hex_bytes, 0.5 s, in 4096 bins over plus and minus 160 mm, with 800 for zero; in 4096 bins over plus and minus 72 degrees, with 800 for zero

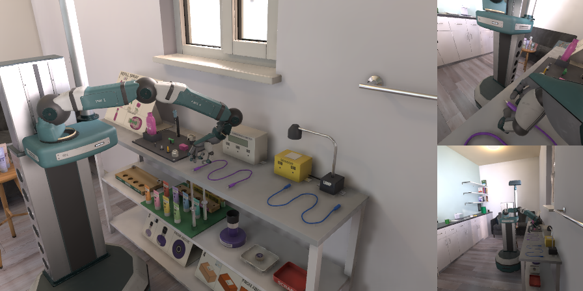R -99 641 1277, -18 86 -48, -89 7 45, 14, tips 17 27 106, 17 68 108, 6 44 74. Base. Camera 674, -1 40 92, 100 3 0

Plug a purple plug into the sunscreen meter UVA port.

6FD8C695F7F78367FCDB5800800800800800800800800800800800800
